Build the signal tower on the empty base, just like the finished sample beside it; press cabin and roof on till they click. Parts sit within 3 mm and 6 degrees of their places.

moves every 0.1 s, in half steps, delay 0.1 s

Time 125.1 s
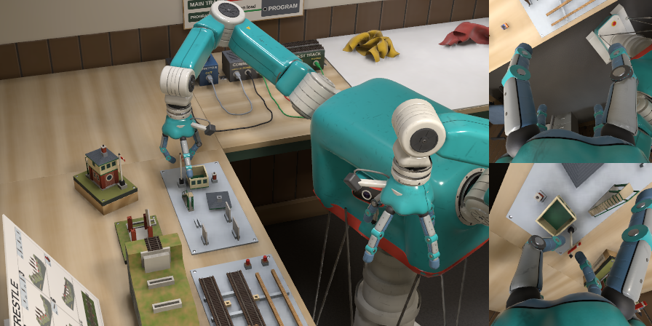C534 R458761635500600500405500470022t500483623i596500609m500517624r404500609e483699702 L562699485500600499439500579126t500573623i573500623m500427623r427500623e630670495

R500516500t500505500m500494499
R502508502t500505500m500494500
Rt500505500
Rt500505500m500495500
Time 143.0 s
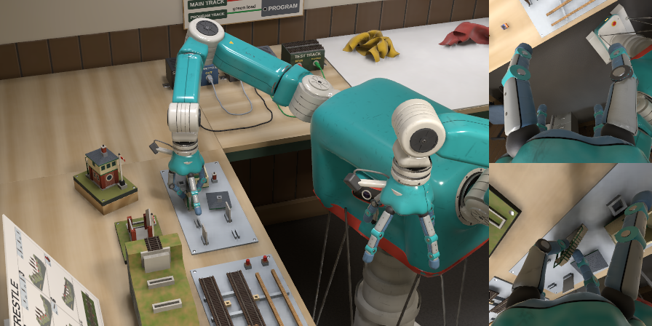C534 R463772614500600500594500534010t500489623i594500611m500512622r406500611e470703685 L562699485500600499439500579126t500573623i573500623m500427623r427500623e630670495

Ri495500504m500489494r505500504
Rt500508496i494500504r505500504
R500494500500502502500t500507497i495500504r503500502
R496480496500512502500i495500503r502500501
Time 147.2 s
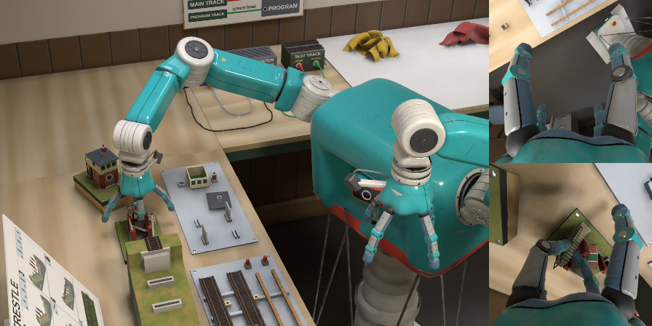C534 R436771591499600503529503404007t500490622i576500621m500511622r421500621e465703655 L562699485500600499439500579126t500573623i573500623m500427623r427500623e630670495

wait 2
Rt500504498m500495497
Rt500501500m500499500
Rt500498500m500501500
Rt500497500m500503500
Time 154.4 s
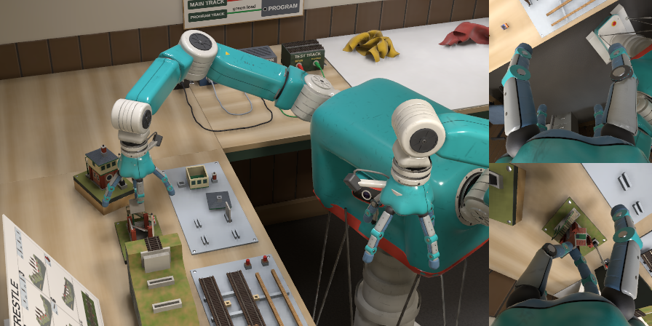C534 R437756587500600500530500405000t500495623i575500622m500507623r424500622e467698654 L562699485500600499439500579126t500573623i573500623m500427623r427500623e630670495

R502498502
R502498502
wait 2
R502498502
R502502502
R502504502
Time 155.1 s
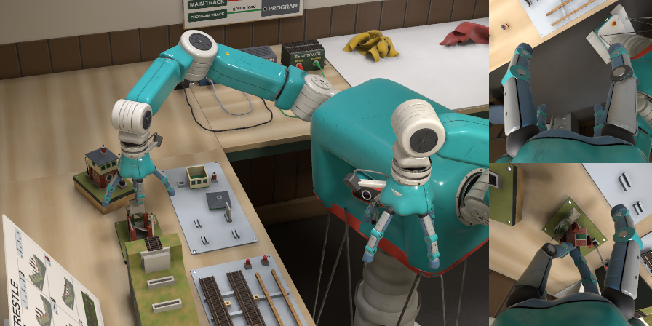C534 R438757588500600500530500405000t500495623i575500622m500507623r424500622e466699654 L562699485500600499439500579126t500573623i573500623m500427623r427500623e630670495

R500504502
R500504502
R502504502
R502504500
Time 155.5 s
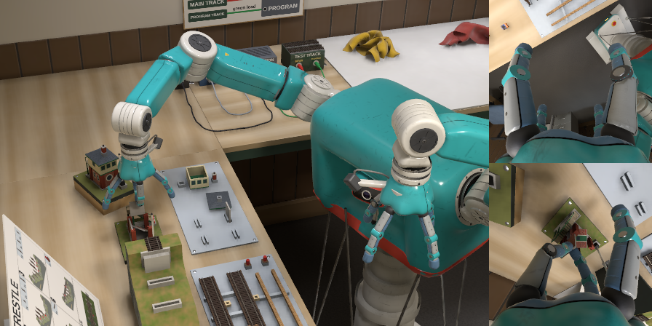C534 R438758588500600500530500405000t500495623i575500622m500507623r424500622e466699654 L562699485500600499439500579126t500573623i573500623m500427623r427500623e630670495

R500506500
R500506502
R500498502
R502496502
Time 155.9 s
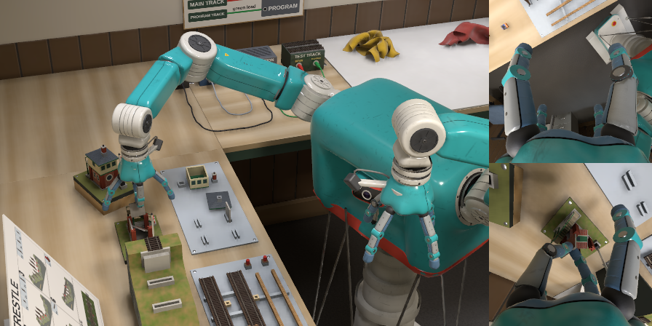C534 R437759588500600500530500405000t500496623i575500622m500507622r424500622e466699654 L562699485500600499439500579126t500573623i573500623m500427623r427500623e630670495

hold
hold
hold
hold
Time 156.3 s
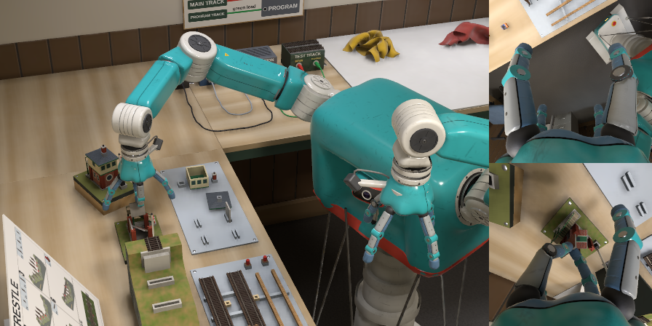C534 R437759588500600500530500405000t500496623i575500622m500507622r424500622e466699654 L562699485500600499439500579126t500573623i573500623m500427623r427500623e630670495

hold
R502500502500500502500
R502502502498500506500
R502504502498500506500
R502506502
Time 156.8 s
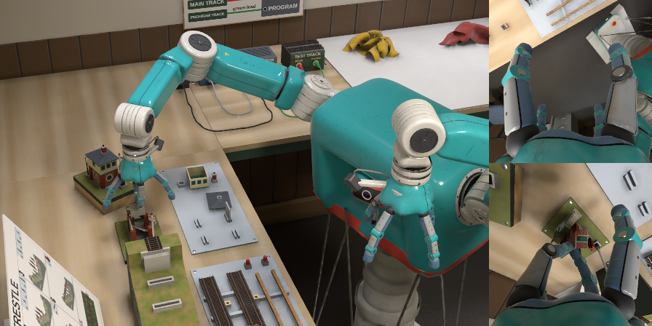C534 R438759588497600499530500405000t500496623i575500622m500507622r424500622e466699655 L562699485500600499439500579126t500573623i573500623m500427623r427500623e630670495

R502508502
R502498502
hold
hold
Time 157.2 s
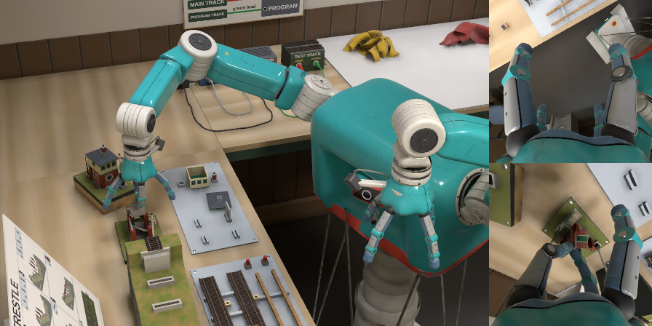C534 R438759588497600499530500405000t500496623i575500622m500507622r424500622e466699656 L562699485500600499439500579126t500573623i573500623m500427623r427500623e630670495

hold
hold
hold
R500494502
R500490502
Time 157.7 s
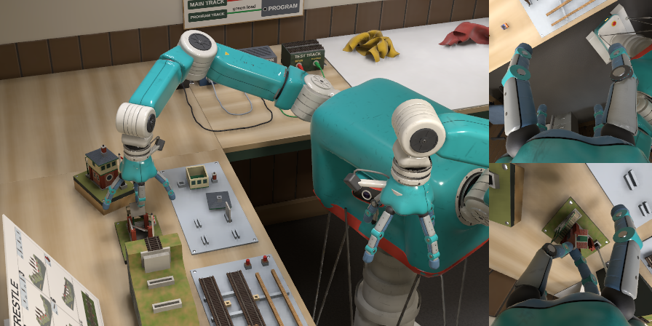C534 R438759588497600499530500405000t500496623i575500622m500507622r424500622e466699656 L562699485500600499439500579126t500573623i573500623m500427623r427500623e630670495

R502488500500502502500
R502488500
hold
hold
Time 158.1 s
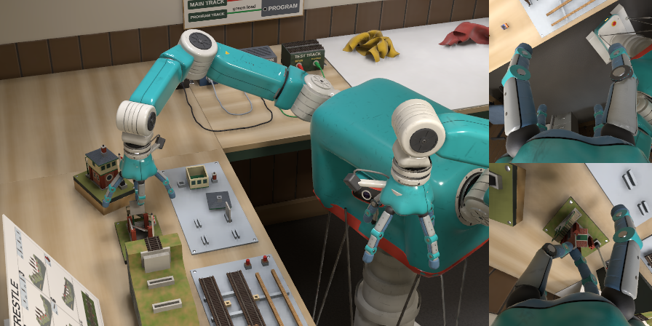C534 R438757588496600499529501404000t500496623i575500622m500507622r424500622e467698656 L562699485500600499439500579126t500573623i573500623m500427623r427500623e630670495

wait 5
R502498502
R502500502
R500502500
R500502500
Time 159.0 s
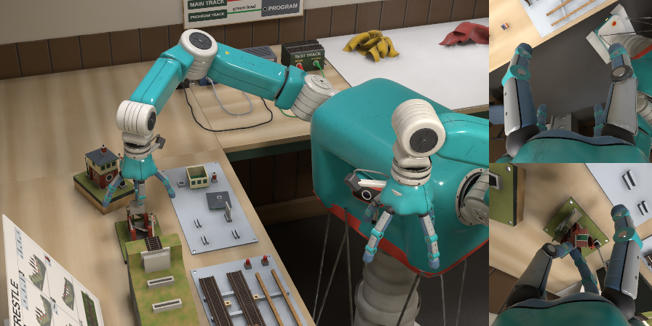C534 R438758588496600499529501404000t500496623i575500622m500507622r424500622e466699656 L562699485500600499439500579126t500573623i573500623m500427623r427500623e630670495

R502502500
R502502502
R502504502
R502506502
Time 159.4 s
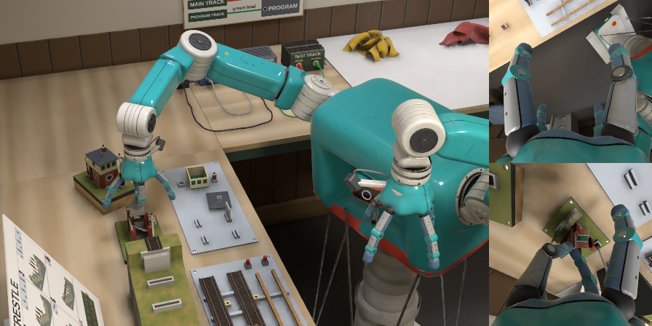C534 R438759588496600499529501404000t500496623i575500622m500507622r424500622e466699656 L562699485500600499439500579126t500573623i573500623m500427623r427500623e630670495

R502504502
hold
hold
R500516500
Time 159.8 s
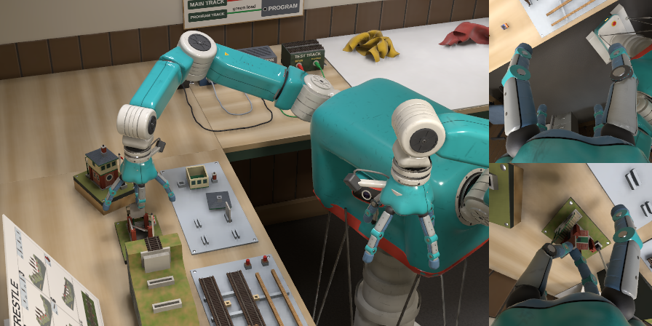C534 R438760588496600499529501404000t500496623i575500622m500507622r424500622e466699656 L562699485500600499439500579126t500573623i573500623m500427623r427500623e630670495

R500534500
R502538500
R502530502
R502518502
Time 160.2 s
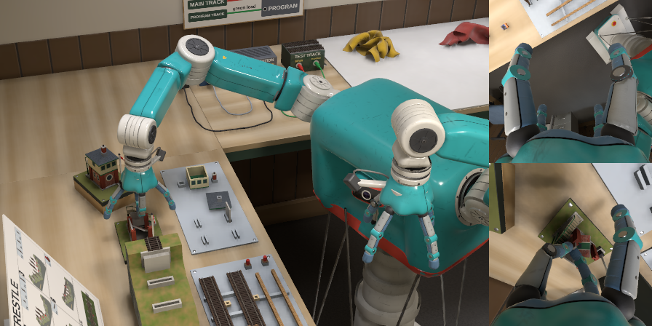C534 R438767588496600499529501404000t500496623i575500622m500507622r424500622e465703655 L562699485500600499439500579126t500573623i573500623m500427623r427500623e630670495

hold
hold
hold
R502494502t500509495m500489494
Rt500503498m500496498
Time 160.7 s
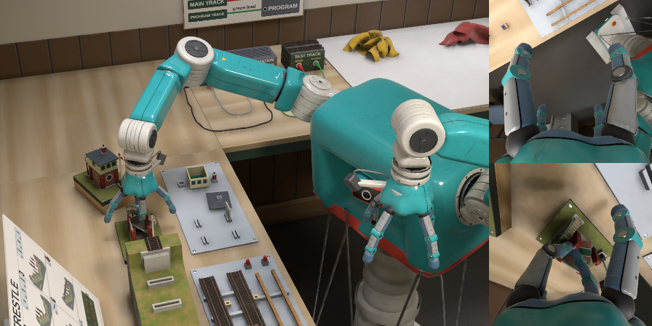C534 R438768588496600499529501404000t500496623i575500622m500507623r424500622e465703655 L562699485500600499439500579126t500573623i573500623m500427623r427500623e630670495

R502492502t500499500m500501500
R502490500t500498500m500502500
R502480500t500497500m500503500
R502468500500504500500t500496500m500504500
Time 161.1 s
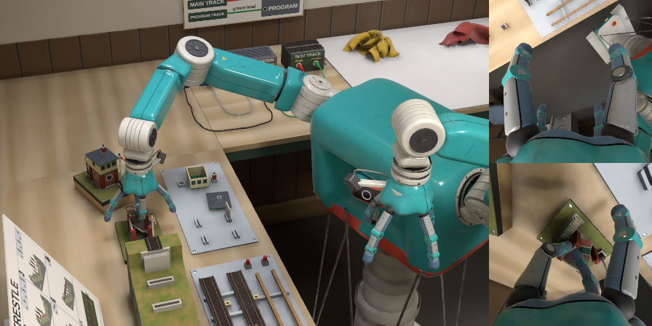C534 R438767588496600499529501404003t500493623i575500622m500509623r424500622e465703655 L562699485500600499439500579126t500573623i573500623m500427623r427500623e630670495

R504458494498522498500t500487500i509500495m500511500r490500495e508480496
R509452485500542498500i514500492m500509500r488500493e511474483
R517452475500560500500r486500491e510474469
R520456467500576500500i513500492r488500491e512476465
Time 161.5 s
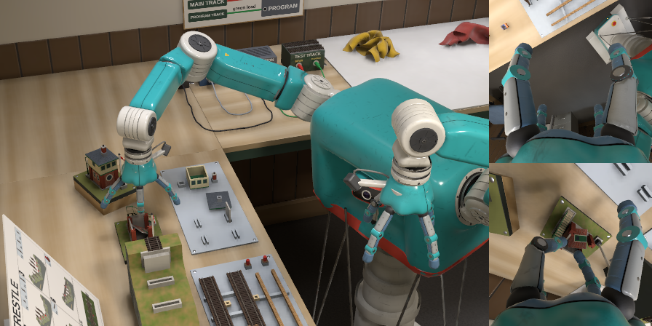C534 R439758585497600500502500400024t500481623i586500616m500518623r414500616e467698652 L562699485500600499439500579126t500573623i573500623m500427623r427500623e630670495

R520458465500584498500i509500494r491500493e514476461
R520458465500586498500i506500495r494500495e516476463
R520460465498586498500r496500497e516478465
R522468465498584498500i501500499e516482467
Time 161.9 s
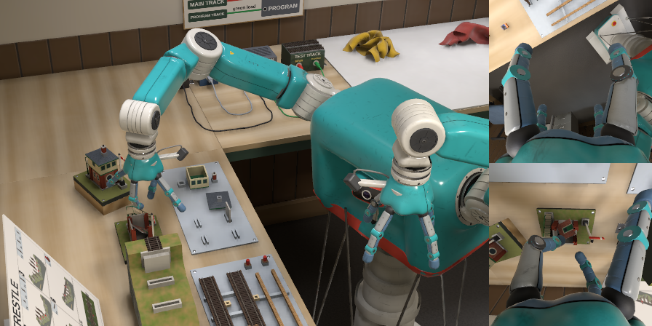C534 R444749577499600501442500418026t500480623i594500611m500519623r405500609e470692644 L562699485500600499439500579126t500573623i573500623m500427623r427500623e630670495

R518492469498576500500i503500497e511490471
R515516475498566500500i503500497e505498478
R509532487498556500500i503500497
R504538496500546500500
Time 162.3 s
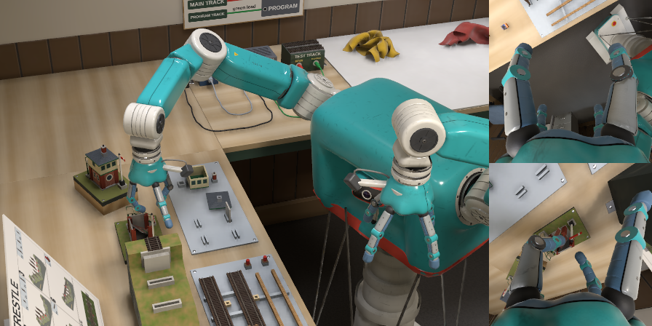C534 R447752571500600500410500457026t500480623i593500611m500519623r403500608e472692639 L562699485500600499439500579126t500573623i573500623m500427623r427500623e630670495

R502534500500528500500
R502526502500512500500
R502512502
hold
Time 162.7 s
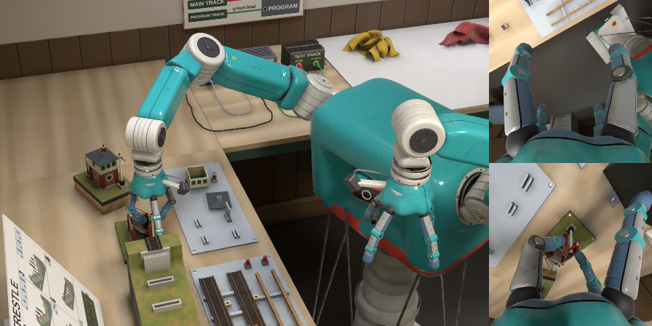C534 R447758571500600500405500470026t500480623i593500611m500519623r404500608e471694639 L562699485500600499439500579126t500573623i573500623m500427623r427500623e630670495

hold
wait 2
R500508500498500500500t500505500i503500497m500495500
R500520500498502500500
R500524500t500505500
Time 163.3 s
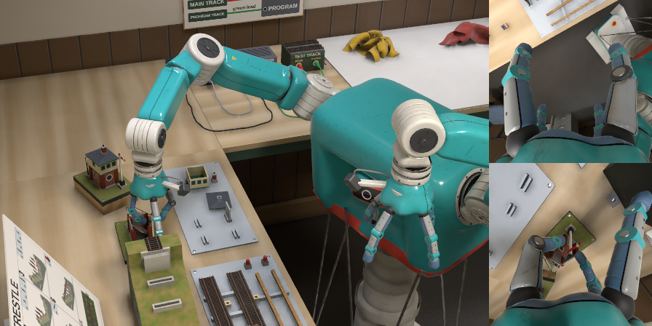C534 R447759571500600500405500470022t500483623i593500611m500518623r404500608e470695639 L562699485500600499439500579126t500573623i573500623m500427623r427500623e630670495

R502518500t500505500m500495500
Rt500505500m500495500
R502500502t500505500m500495500
Rt500505500m500495500
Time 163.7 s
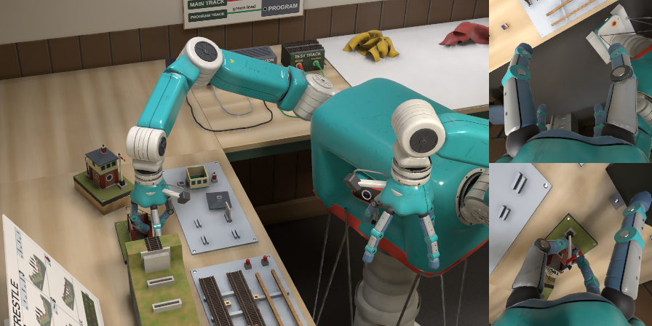C534 R447763571500600500405500470010t500489623i593500612m500512623r404500608e470696639 L562699485500600499439500579126t500573623i573500623m500427623r427500623e630670495

Rt500505500m500495500
Rt500505500m500495500
Rt500505500m500494500
Rt500502499m500496498
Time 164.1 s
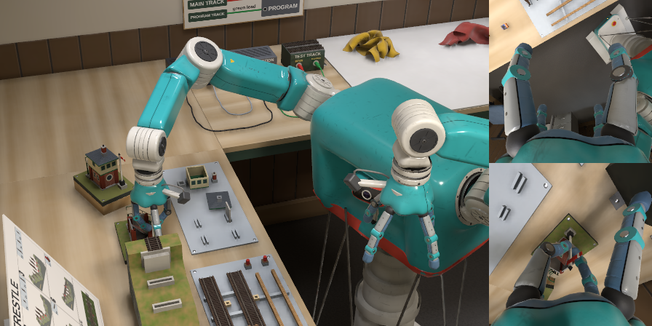C534 R447763571500600499405500470001t500494624i593500612m500508624r404500608e470696639 L562699485500600499439500579126t500573623i573500623m500427623r427500623e630670495

Rt500505496i502500498m500491494r502500501
Rt500508494i499500501m500486490r505500504
R500486502t500509494i496500503r505500504
R502470502t500509495i495500503r505500504
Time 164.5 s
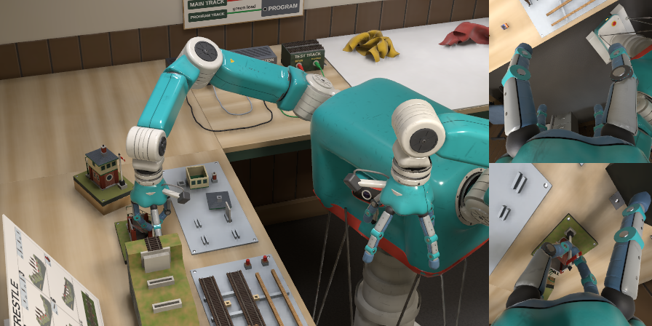C534 R447763571500600500405500470000t500494623i591500613m500506623r407500611e470696639 L562699485500600499439500579126t500573623i573500623m500427623r427500623e630670495

R502448502i495500503m500488493r505500504e512476501
R502432508i494500504r505500504
R508432540i494500503r506500504
R514444577
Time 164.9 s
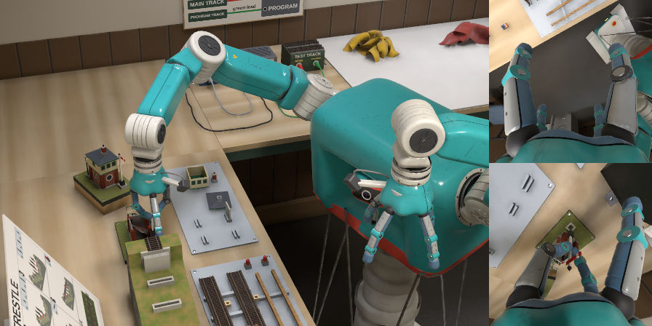C534 R447753572500600499405500470000t500494623i586500616m500506623r411500615e472692640 L562699485500600500439500579126t500573623i573500623m500427623r427500623e630670495

R520472605i494500503r506500504
R522498615i495500503r506500503
R522512619e510500620
R520514623e518506619
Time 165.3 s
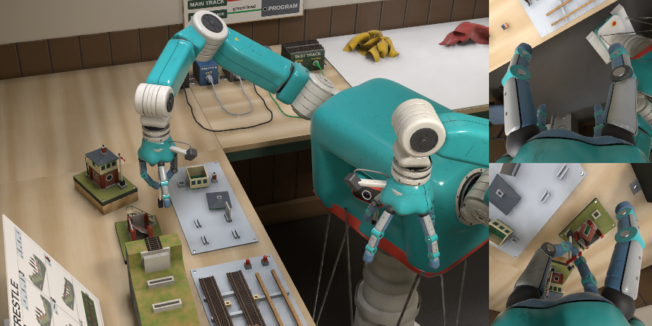C534 R451748595500600499405499470000t500494623i578500621m500506623r419500619e473687668 L562699485500600500439500579126t500573623i573500623m500427623r427500623e630670495

R522514621i497500501r505500502
R522514619
R520516609502498498500
R517518595
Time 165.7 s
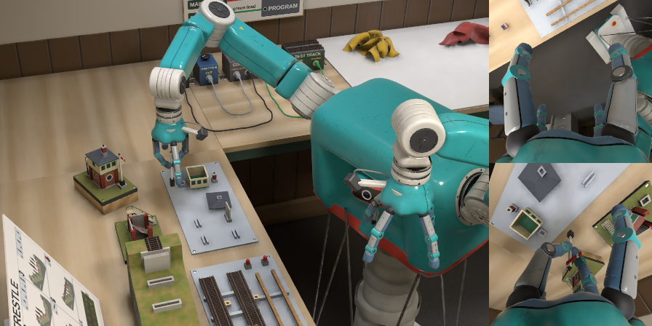C534 R455752621500600499405500470000t500494623i575500622m500506623r424500621e479693692 L562699485500600500439500579126t500573623i573500623m500427623r427500623e630670495

R514526571
R511534550
R505534526
R503524510
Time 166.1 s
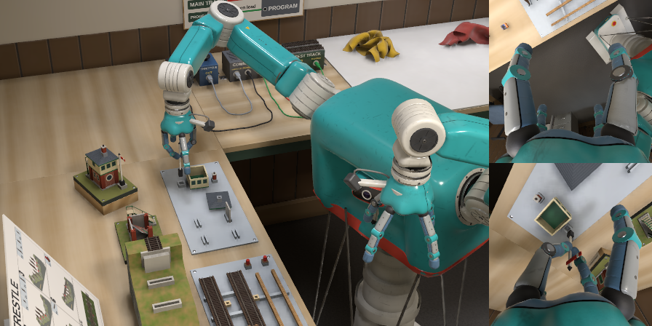C534 R458758634501600499405500469000t500494623i575500622m500506623r425500622e483699703 L562699485500600499439500579126t500573623i573500623m500427623r427500623e630670495

R500512504
hold
hold
hold
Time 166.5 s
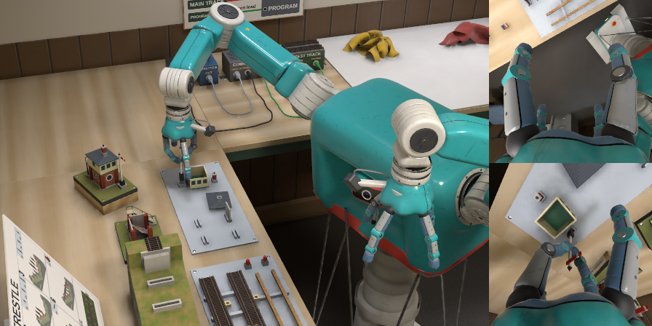C534 R458761635501600500405501469000t500494623i575500622m500506623r425500622e483700703 L562699485500600499439500579126t500573623i573500623m500427623r427500623e630670495

R502498500
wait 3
R500498500
R500502498500500498500
R500504498
R500504498
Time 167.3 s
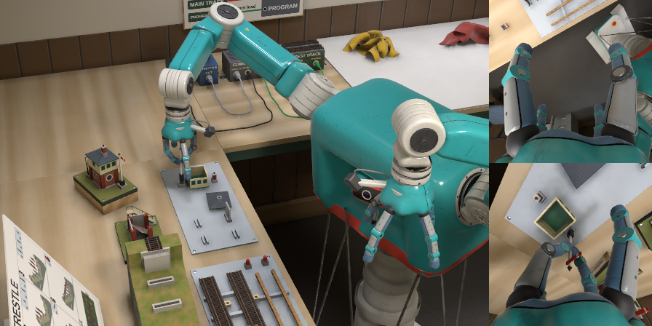C534 R458762635502600500405502469000t500494623i575500622m500506623r425500622e482700702 L562699485500600499439500579126t500573623i573500623m500427623r427500623e630670495

R500504500
R502504502
R502506502
R500508500
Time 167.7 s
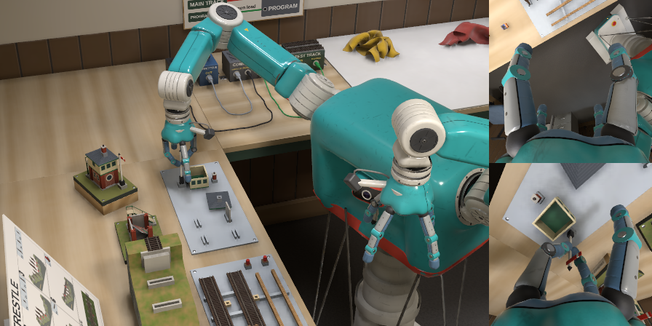C534 R458763635502600500405502469000t500494623i575500622m500506623r425500622e482700702 L562699485500600499439500579126t500573623i573500623m500427623r427500623e630670495

R500508500
R502506502t500510494
hold
hold
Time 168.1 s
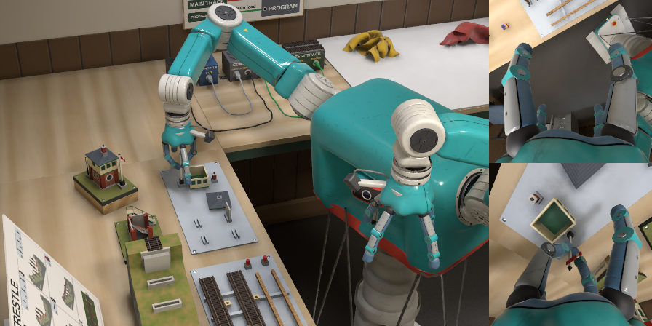C534 R458765635502600500405502469000t500495623i575500622m500506623r425500622e482700702 L562699485500600499439500579126t500573623i573500623m500427623r427500623e630670495

R500496500t500509495m500489494
Rt500504497m500495497
R502494500t500499500m500500499
R502494500t500498500m500501500
